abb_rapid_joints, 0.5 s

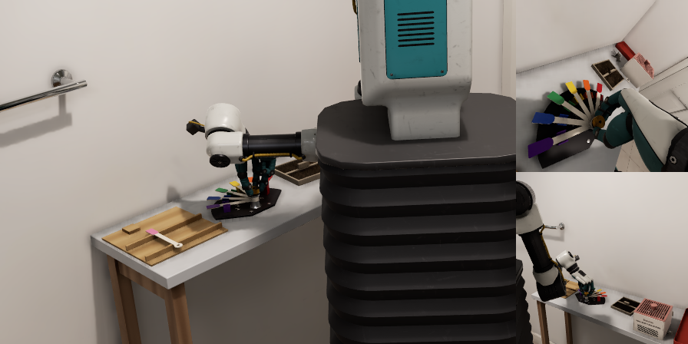R joints 3 13 87 -21 -108 113, 321 -414 51, 0 0 -100, -50 -87 0, 17, tips 14 29 124, 24 62 126, 6 61 125, -10 42 56, -22 42 51. Torso joints 445. Base. Camera 81 1389 840, 12 -92 -38, -99 -9 -9
MoveAbsJ [3.4,12.5,87.4,-21.1,-108.1,113.5], vmax, fine, tool0;
g_MoveTo 17.2;
Set_thumb [14.2,29.4,123.7];
Set_index [24.0,62.1,125.5];
Set_middle [6.3,61.2,124.8];
Set_ring [-10.0,42.0,56.1];
Set_little [-21.9,41.7,51.0];
Set_torso [445.3];
Set_base [0.0,0.0,0.0];

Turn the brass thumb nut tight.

MoveAbsJ [3.7,12.4,87.2,-21.2,-108.0,113.3], vmax, fine, tool0;
g_MoveTo 29.9;
Set_thumb [14.5,22.5,124.0];
Set_index [24.3,69.6,125.5];
Set_middle [6.3,68.8,125.1];
Set_ring [-9.8,41.2,58.1];
Set_little [-21.7,40.7,52.9];
Set_base [0.1,-0.1,0.0];
